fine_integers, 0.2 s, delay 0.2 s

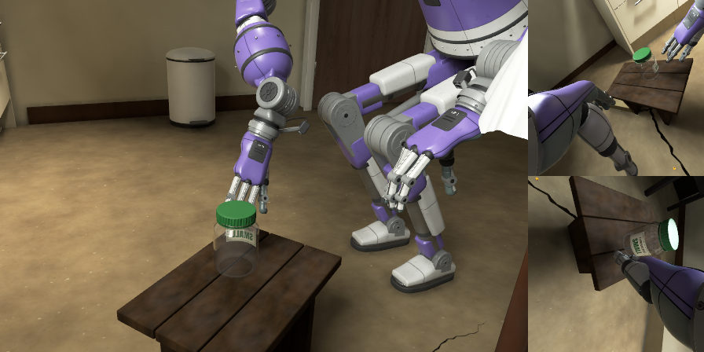R 499 40 296, 28 -45 -85, 41 85 -32, 22, tips 57 103 75, 27 145 96, 4 137 116, -17 144 97. L 310 363 423, 0 0 -100, -100 0 0, 96, tips 15 12 123, 21 -106 124, 4 -106 125, -13 -107 122. Camera 775 856 715, -35 -85 -40, -93 37 3
49850,4033,29557,4954,26610,-5794,2244,5690,10319,7466,2663,14465,9574,404,13660,11596,-1716,14438,9745,31008,36345,42252,22213,-22214,-7,9600,1500,1197,12309,2112,-10565,12424,398,-10618,12530,-1256,-10689,12155

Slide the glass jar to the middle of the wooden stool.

50199,7162,28133,4956,26622,-5768,2271,5737,10379,7399,2647,14422,9650,405,13657,11601,-1721,14439,9742,31016,36344,42255,22215,-22218,-1,9600,1501,1197,12309,2112,-10565,12424,398,-10618,12530,-1256,-10689,12155
